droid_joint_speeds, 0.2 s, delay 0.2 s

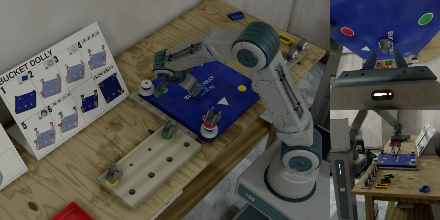R joints 60 24 -20 110 -32 61 -57, 37 -444 108, -60 3 -80, -5 -100 0, 48. Torso joints 452. Base. Camera 955 283 1200, -51 -47 -72, -69 73 1

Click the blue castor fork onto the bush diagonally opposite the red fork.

[0.00, 0.04, 0.00, -0.01, 0.02, 0.00, 0.03, 0.57, 0.000, 0.000, 0.000, 0.00]
